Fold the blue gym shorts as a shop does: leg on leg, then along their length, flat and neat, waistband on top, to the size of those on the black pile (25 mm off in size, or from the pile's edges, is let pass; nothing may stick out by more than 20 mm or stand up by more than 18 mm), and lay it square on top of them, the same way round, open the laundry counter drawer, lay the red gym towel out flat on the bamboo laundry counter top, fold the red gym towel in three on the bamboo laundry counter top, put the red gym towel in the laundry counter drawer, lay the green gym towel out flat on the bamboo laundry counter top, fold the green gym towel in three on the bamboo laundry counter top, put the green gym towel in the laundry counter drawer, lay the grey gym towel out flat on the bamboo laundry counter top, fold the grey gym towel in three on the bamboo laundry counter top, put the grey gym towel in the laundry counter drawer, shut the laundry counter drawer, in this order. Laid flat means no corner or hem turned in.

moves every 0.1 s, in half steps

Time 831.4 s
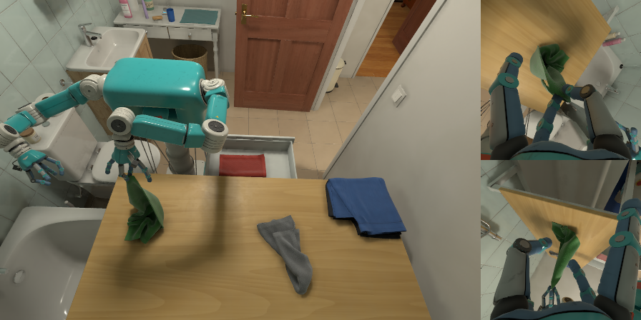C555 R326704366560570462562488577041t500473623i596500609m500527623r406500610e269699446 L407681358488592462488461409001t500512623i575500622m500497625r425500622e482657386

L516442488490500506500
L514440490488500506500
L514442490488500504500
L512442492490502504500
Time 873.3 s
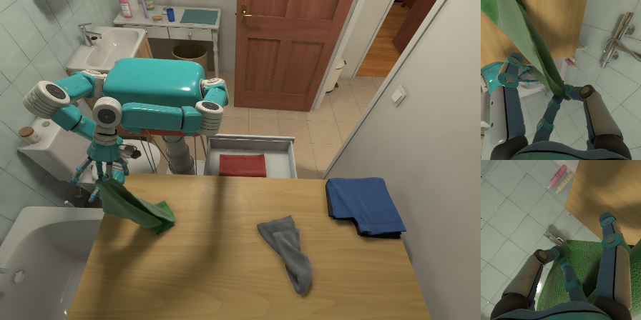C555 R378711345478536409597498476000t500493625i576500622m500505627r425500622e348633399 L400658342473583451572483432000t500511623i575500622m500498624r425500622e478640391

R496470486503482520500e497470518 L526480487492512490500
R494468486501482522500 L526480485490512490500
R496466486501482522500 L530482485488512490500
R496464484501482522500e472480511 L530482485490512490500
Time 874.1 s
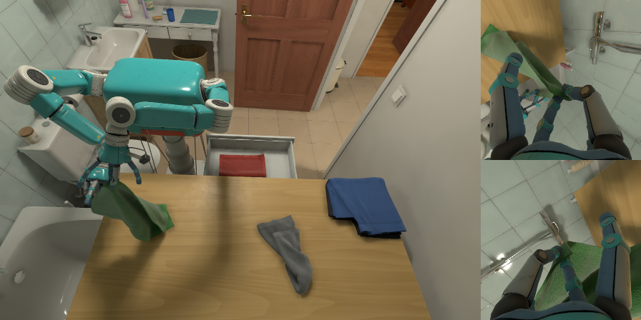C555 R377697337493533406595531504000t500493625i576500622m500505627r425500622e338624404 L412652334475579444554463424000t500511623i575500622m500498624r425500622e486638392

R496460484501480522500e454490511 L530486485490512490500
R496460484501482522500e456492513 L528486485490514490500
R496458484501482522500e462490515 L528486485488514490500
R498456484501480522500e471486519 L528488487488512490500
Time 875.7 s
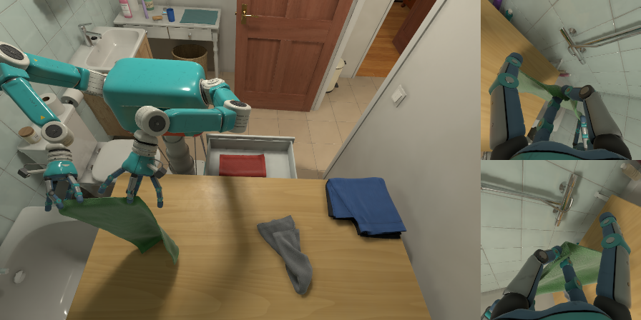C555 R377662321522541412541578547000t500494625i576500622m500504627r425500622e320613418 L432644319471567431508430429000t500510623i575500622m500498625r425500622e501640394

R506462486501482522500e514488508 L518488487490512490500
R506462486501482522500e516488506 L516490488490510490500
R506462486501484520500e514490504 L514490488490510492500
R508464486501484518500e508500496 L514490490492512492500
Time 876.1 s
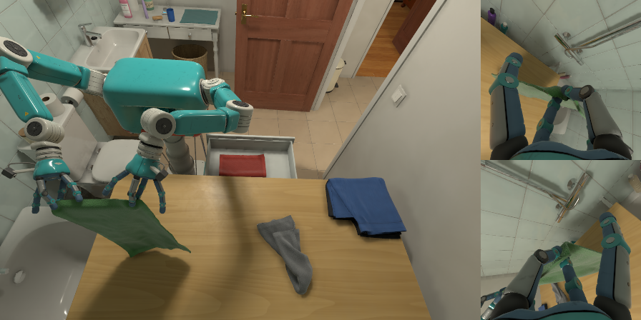C555 R379654318526546415522583551000t500494625i576500622m500504627r425500622e323611420 L435643316469563429498425434000t500510623i575500622m500498625r425500622e503640394

R508464486501484520500e498512488 L514490490492512492500
R506466486501484520500e489520482 L512488490492510492500
R506468488501484518500 L512488490492508492500t500475481
R506470488501486518500 L512486490492510492500
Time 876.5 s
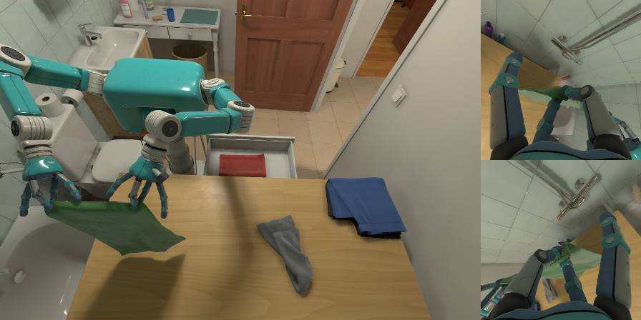C555 R381648314530550419504584554000t500494625i576500622m500504627r425500622e321614416 L438641313468561428488422439000t500510622i575500622m500498625r425500622e504641395

R508470490501486518500 L512488490492510494500
R508472490500486516500 L512490492492508494500
R506472490500486514500 L510490492492508494500
R506472490500488514500 L508488492494508494500
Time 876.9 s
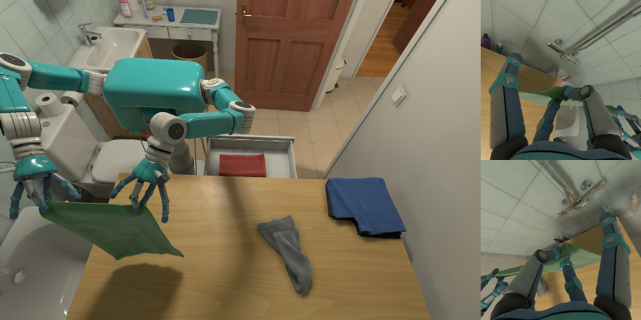C555 R382642312532554422489583554000t500494625i576500622m500504627r425500622e322618412 L440639310465558427480419445000t500510622i575500622m500498625r425500622e505641395

R506474490500488514500 L508490492494508494500
R508476492500488514500 L508490494494508494500
R506480494500490512500 L508492496494506494500
R504486498 L504494498
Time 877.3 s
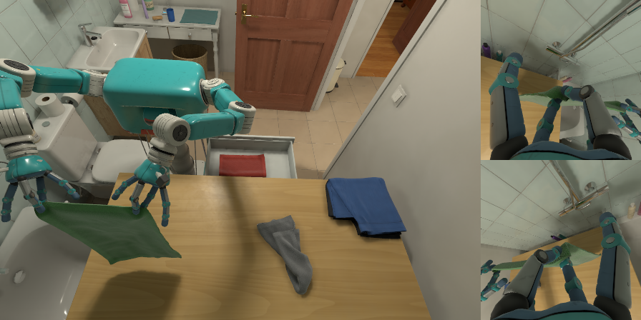C555 R384638309533558425477582553000t500494625i576500622m500504627r425500622e326621409 L442638308464557426474418449000t500510622i575500622m500498625r425500622e505642395

hold
hold
hold
hold
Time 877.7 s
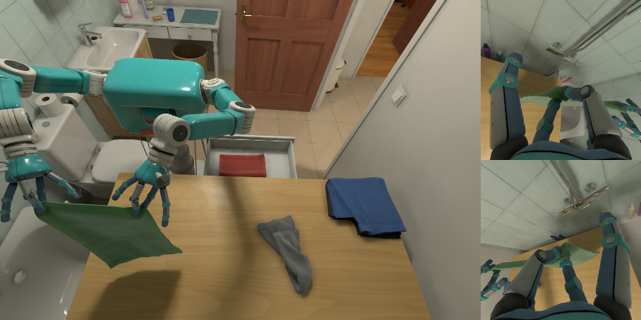C555 R384638309533558425477582553000t500494625i576500622m500504627r425500622e326621409 L442638308464557426474418449000t500509622i575500622m500498625r425500622e505642395

hold
hold
hold
hold
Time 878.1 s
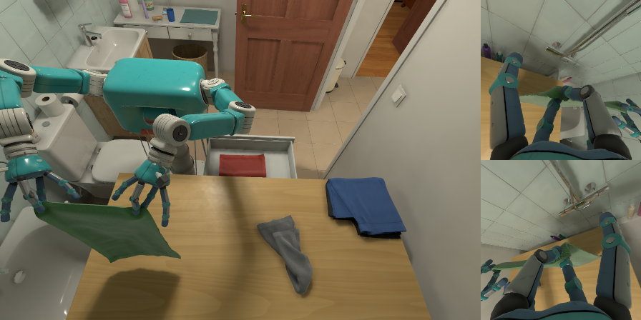C555 R384638309533558425477582553000t500494625i576500622m500504627r425500622e326621409 L442638308464557426474418449000t500509622i575500622m500497625r425500622e505642395

hold
hold
hold
hold
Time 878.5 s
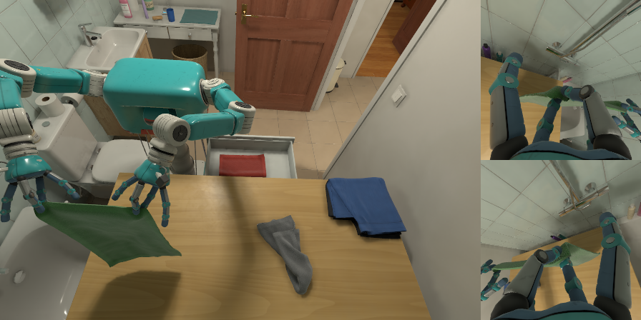C555 R384638309533558425477582553000t500494625i576500622m500504627r425500622e326621409 L442638308464557426474418449000t500509622i575500622m500497625r425500622e505642395

hold
hold
hold
hold
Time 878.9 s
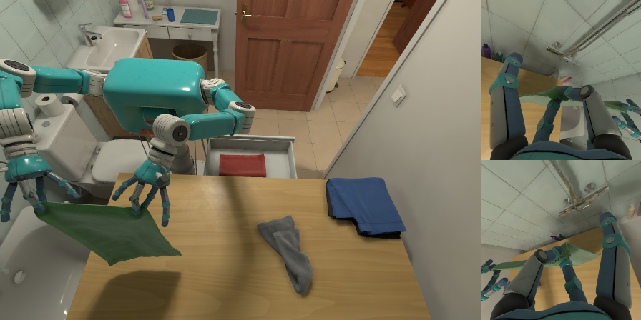C555 R384638309533558425477582553000t500494625i576500622m500504627r425500622e326621409 L442638308464557426474418449000t500509622i575500622m500497625r425500622e505642395

hold
hold
hold
hold
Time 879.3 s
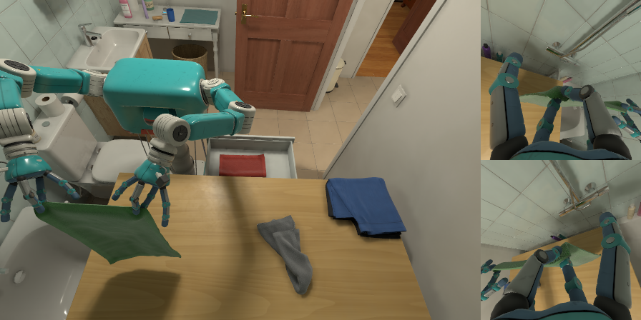C555 R384638309533558425477582553000t500494625i576500622m500504627r425500622e326621409 L442638308464557426474418449000t500509622i575500622m500497625r425500622e505642395

hold
hold
hold
hold
hold
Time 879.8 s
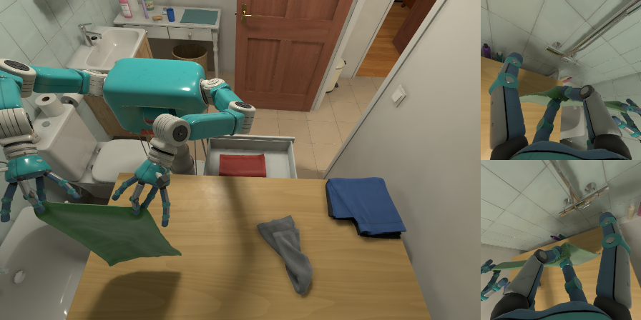C555 R384638309533558425477582553000t500494625i576500622m500504627r425500622e326621409 L442638308464557426474418449000t500509622i575500622m500497625r425500622e505642395

R498498486494504498500 L502498486496498502500
R497500470490506498500 L501500468492494504500
R497506460488508496500 L501506460490492504500
R497508460486508496500e518508489 L501510460488492504500
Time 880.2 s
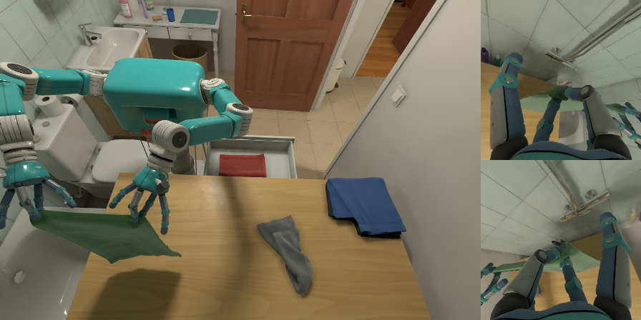C555 R384639303531553421481585549000t500494625i576500622m500504627r425500622e328623406 L442639302465553422478415452000t500509622i575500622m500497625r425500622e502643393

R497510466486508496500 L501512462486492506500
R497510468486508494500 L501512466486492506500
R497518466486508494500 L501518468488492504500
R497524466488508496500 L501524466490492504500
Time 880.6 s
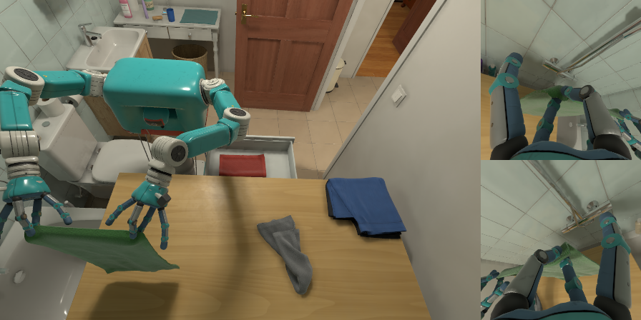C555 R383642295527543414487590541000t500494625i576500622m500504627r425500622e332625404 L442642294468544416484410459000t500509622i575500622m500497625r425500622e500647391

R497532470 L501534468
R497538476 L501540476
R498542490504500502500 L500542492504500498500
R498540508510500504500e502504498 L502542508508500496500
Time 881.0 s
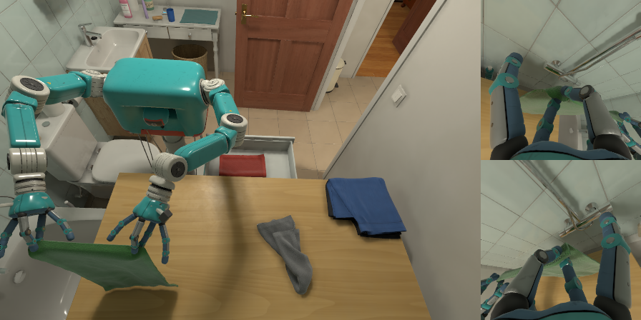C555 R383651289526542413488591540000t500494625i576500622m500504627r425500622e334630400 L441651288469543415486410460000t500509622i575500622m500497625r425500622e499652389

R501538530514500504500 L503538530512498496500
R501538546516500504500 L503538546516498496500m500539462
R499538548516500506500 L503538550516500494500
R501538546514500506500 L501540546516502494500
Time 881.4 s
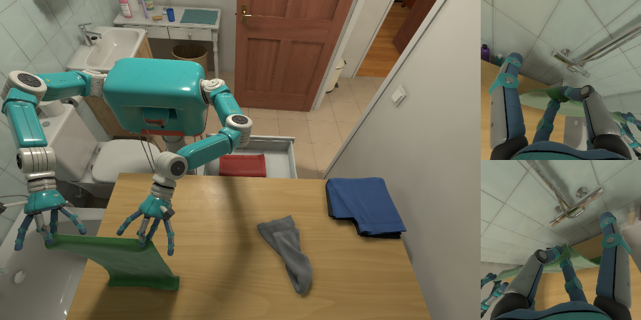C555 R383661297524552418485585550000t500494625i576500622m500504627r425500622e332627403 L442661296471552420482415451000t500509622i575500622m500497625r425500622e504653390

R501540546514500506500 L501540544516502496500
R501540546516500504500 L503540546516500496500
R501540548516498504500e492486512 L501540550516500494500
R501542548516498506500 L501540550514502494500
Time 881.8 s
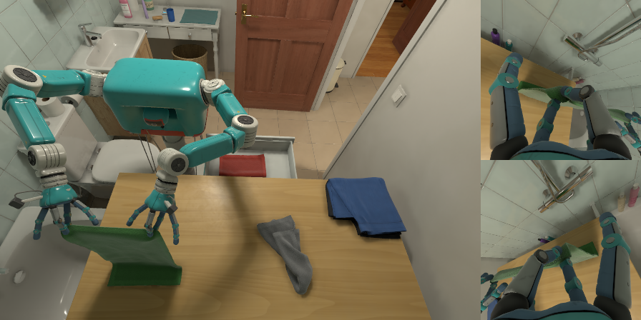C555 R383671307523562425482579559000t500494625i576500622m500504627r425500622e330624406 L442671306473562427479422441000t500509622i575500622m500497625r425500622e509655392

R501540548514500506500 L503540548514502494500
R501542548514500504500 L503542548516500496500
R501542548514498504500 L500542550516502496500
R501542548514496506500 L499542548514504494500
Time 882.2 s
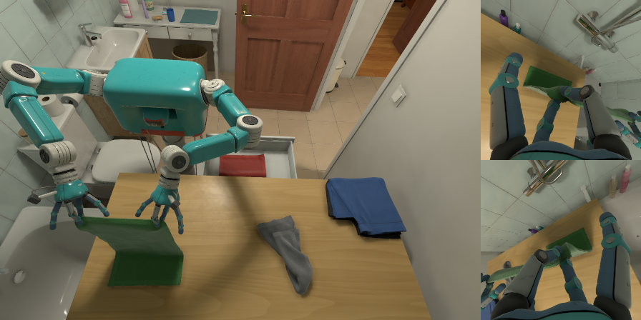C555 R383681317521570432479571567000t500494625i576500622m500504627r425500622e328622407 L442681316475571434475430434000t500509622i575500622m500497625r425500622e514657393

R503544550512494506500 L501544548512506494500
R501544548512494504500e496494504 L501546548512506496500
R501544546512494504500 L501544548510506496500
R503546548510494504500 L501546548510506496500
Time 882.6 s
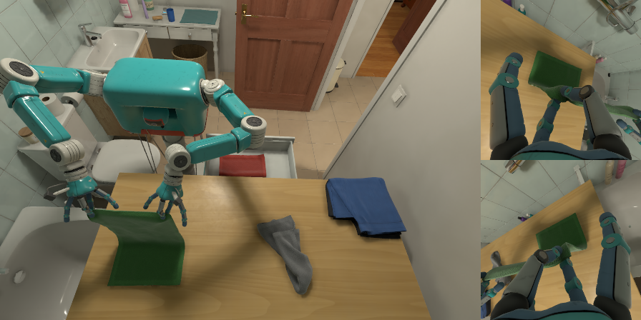C555 R384691327521577440474564572000t500494625i576500622m500504627r425500622e327621408 L443691326475577441469436429000t500509622i575500622m500497625r425500622e518660395

R501548548510492504500 L501548548512506496500
R501546546512492504500 L501546546512506494500e514506508
R501548546512494506500 L501544546510506494500
R501548548510494506500 L501544548510508496500
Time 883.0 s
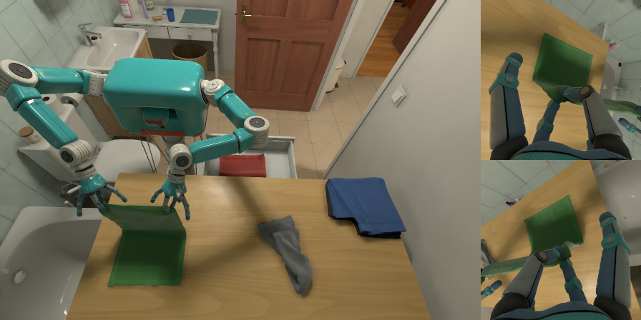C555 R384703337521582447468557576000t500494625i576500622m500504627r425500622e326622408 L443702337476583449464444426000t500509621i575500622m500497625r425500622e521662397

R503544548510494504500 L501546548512508496500
R501544548512494504500e490516490 L501546548512506496500
R499544546510494504500 L499544546510506496500
R501544546510494504500 L499542546510506494500
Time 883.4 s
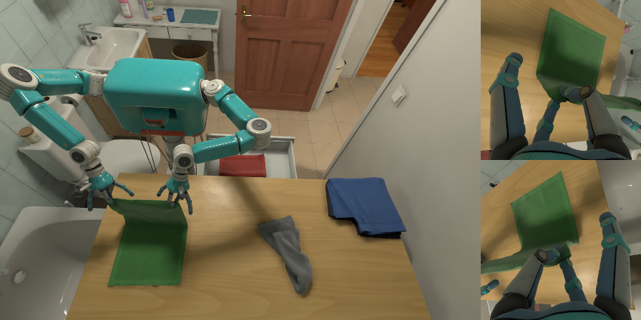C555 R384713348521587455463550578000t500494625i576500622m500504627r425500622e325624406 L443713347476587457458451424000t500509621i575500622m500497625r425500622e524666398

R503542548510492506500 L501542548510506494500
R503542548510492506500 L501542548510508494500
R501542546508494506500 L501540546508508496500
R501540546508494504500 L501540546508506496500
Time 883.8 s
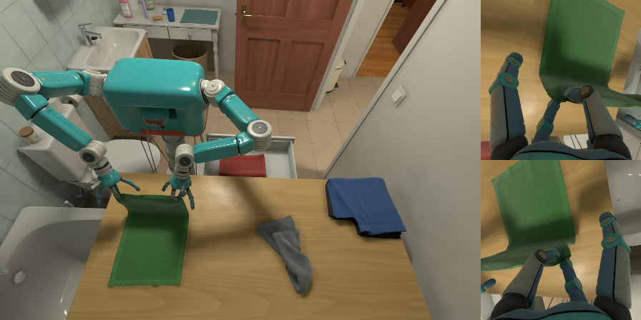C555 R385724358519591462457543580000t500494625i576500622m500504627r425500622e327627404 L444723357478591464452458423000t500508621i575500622m500497625r425500622e525669398

R501538546508494504500 L501540546508506494500
R501538546508494506500e516510490 L499538546508506494500
R501538544508494506500e518510489 L501536544508506494500
R503536544508494504500 L501536544508506496500
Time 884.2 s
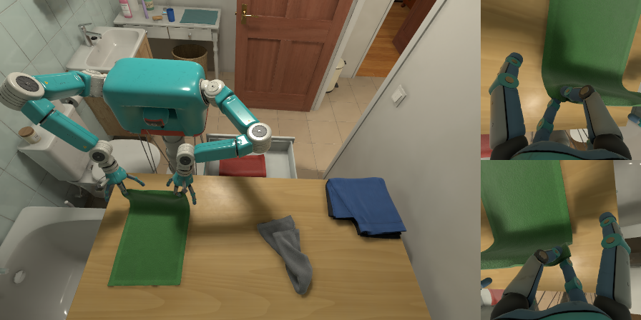C555 R385733368518593469452536580000t500494625i576500622m500504627r425500622e329629402 L444732367480594471447465423000t500508621i575500622m500497625r425500622e525673398

R501534544508494504500 L501534544508506496500
R501534542508494504500 L499534544508506494500
R501532542508494506500 L501532542508506494500e498514498
R501532540508494506500 L501530540508506496500e496510498
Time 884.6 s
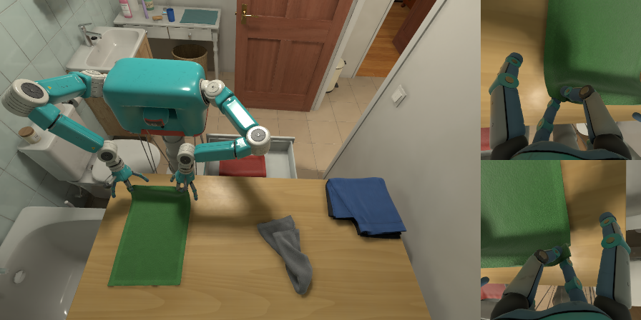C555 R385741377516596475447529580000t500494625i576500622m500504627r425500622e332633399 L444740376483596477442471424000t500508621i575500622m500497625r425500622e525677398

R501530540506492504500 L501530540508508496500
R501528540506492504500 L499530540506508494500
R503526538506492506500 L499526538506508494500
R503524536506492506500 L501524536506508496500
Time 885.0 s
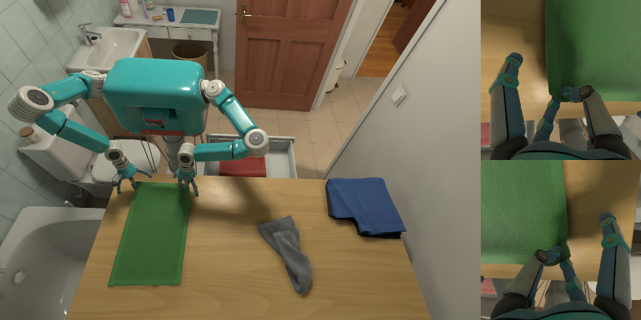C555 R385748385513597481441523578000t500494625i576500622m500504627r425500622e335637396 L444747385485597483437478426000t500508621i575500622m500497625r425500622e523680397

R501522536506492504500 L503522534506508496500
R499522534506492504500 L501520536504508496500
R501518534504494502500 L499518534504508496500
R501514532502494502500 L501514530504506498500
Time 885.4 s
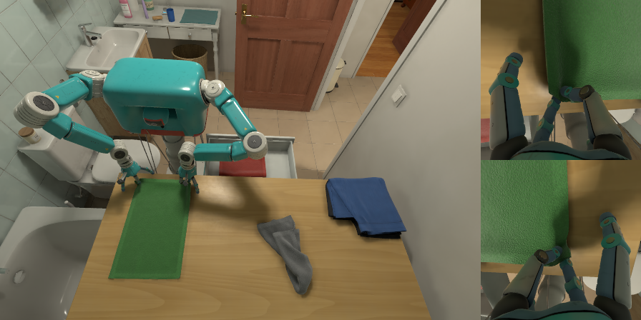C555 R386753393512598486437519575000t500494625i576500622m500504627r425500622e337642394 L445752392487598487432482429000t500508621i575500622m500497625r425500622e522684397

R501508520 L501508520
hold
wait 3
Rt500527479i502500499m500459465r498500499 Lt500480485i502500499m500535467r498500499
Rt500508491i510500495m500479484r491500495 Lt500495495i510500495m500515486r490500495
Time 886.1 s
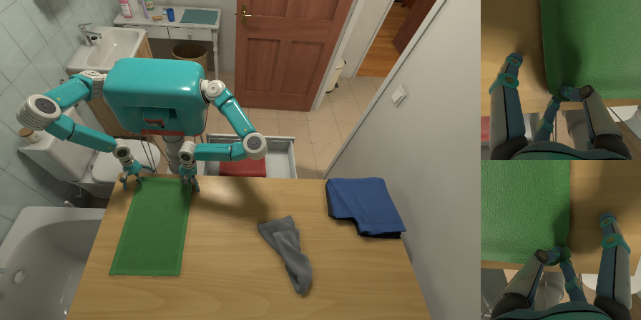C555 R386754395512598486435518574000t500494625i576500622m500504627r425500622e337643394 L445754394487599488431483430000t500508621i575500621m500496625r424500621e522685398

Rt500486497i514500492m500504494r483500490 Lt500513501i517500490m500486497r487500493
Rt500478499i514500491m500528498 Lt500520502m500475498r484500490
Rt500477500i510500493m500530496r489500493 Lt500522503i511500492m500473498r487500491
Ri509500493m500526498r493500494 Lt500513501i506500495m500480500
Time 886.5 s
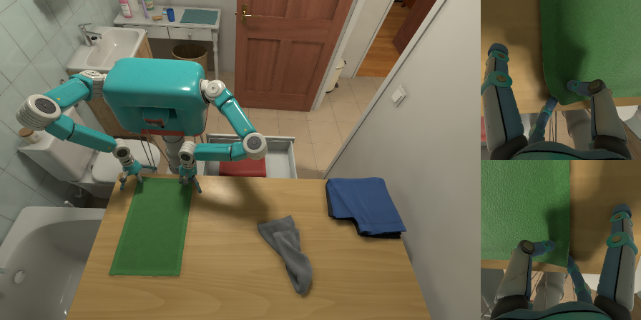C555 R386754395511598486435518574031t500475623i590500613m500519624r409500613e337643394 L445754394487599488431483430033t500525623i591500612m500479623r409500612e522685398

Rt500495500m500511499r495500496 Lt500504500i504500497m500492500r495500496
Rt500501500m500502501 Lt500499500
Lm500501501
Li502500499
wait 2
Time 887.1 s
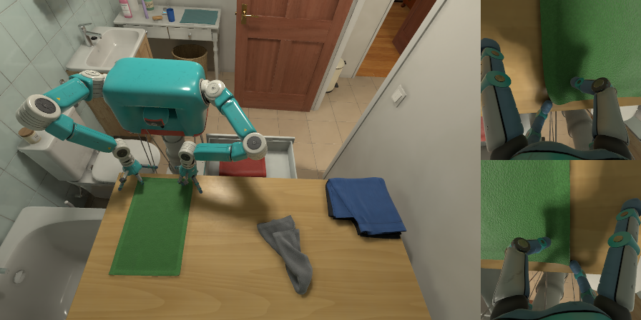C555 R386754395511598486435518574045t500471623i596500609m500529623r404500609e337643394 L445754394487599488431483430044t500529623i597500608m500471623r404500609e522685398

hold
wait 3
R498486504504498504500 L502488504502502498500
R498476506506496506500 L504476504504504494500
R498468506506496506500 L504470504504504492500
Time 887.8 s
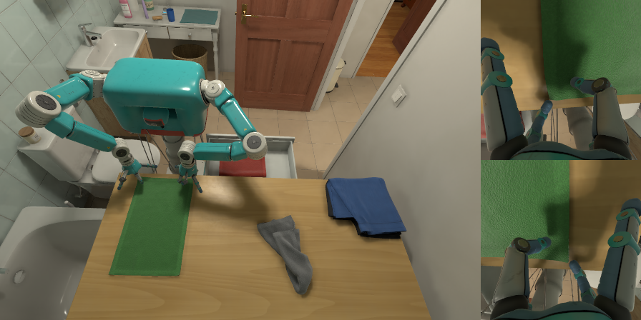C555 R385752395509599489434515573044t500471623i596500609m500529623r404500609e339639395 L445751395489599490430485430044t500529623i597500608m500471623r404500609e522683397

R496466508508496506500 L502470506506502492500
R494468506508498506500 L504472506506502494500
R496474506508498506500e506474514 L504474504506502494500e494474494
R498484504 L502484504504502496500
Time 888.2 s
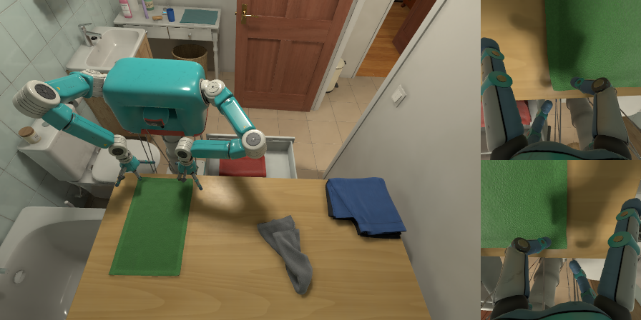C555 R384746397505600495432507573044t500471623i596500609m500529623r404500609e341632399 L446746396495600494428492431044t500529623i597500608m500471623r404500609e520678395

hold
hold
R500498502
hold
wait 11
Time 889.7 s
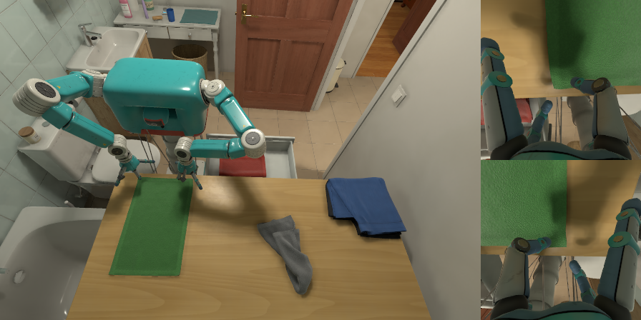C555 R384745397505600495432507573044t500471623i596500609m500529623r404500609e341631399 L446745396495600495427493432044t500529623i597500608m500471623r404500609e520678395

R502508502t500498500m500502500 L502508502t500502500m500498500
R502518502 L502518502
R502526502 L502526504
R502528502 L500528504
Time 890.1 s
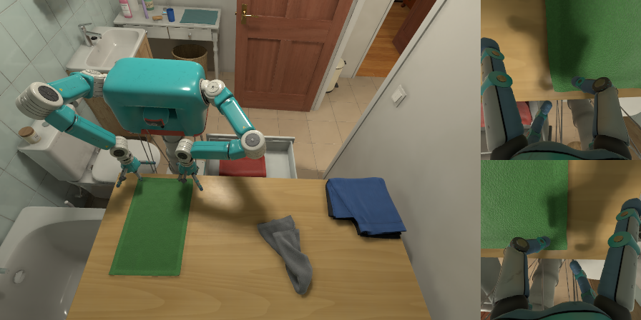C555 R384749397505600495432507573048t500470623i596500609m500530623r404500609e343635397 L447749396495600495427493432047t500530623i597500608m500470623r404500609e520680396

R502526502 L500526504
R502522502 L502522504
R502512502 L502512504
hold
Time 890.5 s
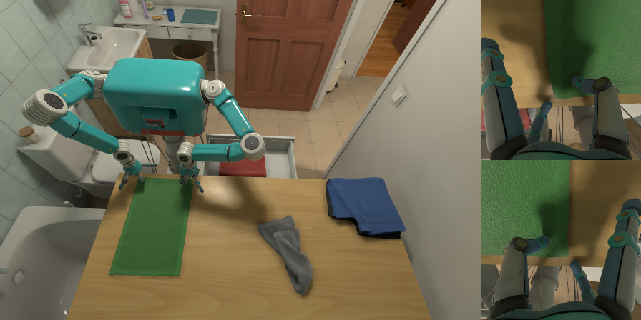C555 R385755397505600495432507573048t500469623i596500609m500531623r404500609e344639395 L447754396495600495427493432047t500530623i597500608m500470623r404500609e520684396

hold
hold
R500498502
R500502502 L500500500
R500504502 L500502500
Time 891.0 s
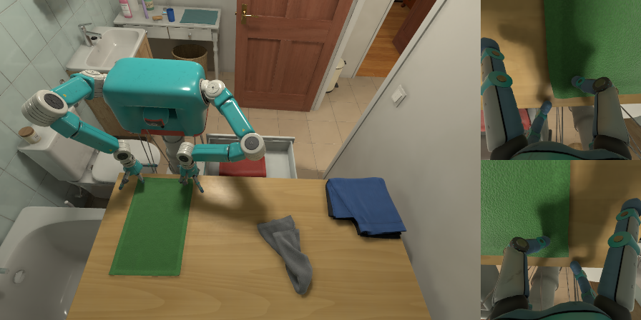C555 R385755397505600495432507573048t500469623i596500609m500531623r404500609e345639395 L447755396495600495427493432048t500530623i597500608m500470623r404500609e520684396

R500502500498500502500 L500504502
R500502502 L500504502
R502504502500500500500 L500502502
L500502500
